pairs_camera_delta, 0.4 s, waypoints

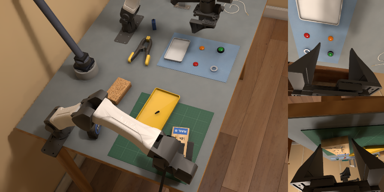R 106 232 1138, 30 1 95, -95 -11 30, 75. L 217 -293 1390, 13 60 79, 43 -75 50, 75. Camera 1071, -13 -59 -80

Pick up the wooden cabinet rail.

R: position x=-4 y=+0 z=+2 rotation rx=+0.2 ry=-0.8 rz=+0.6 grip=-24
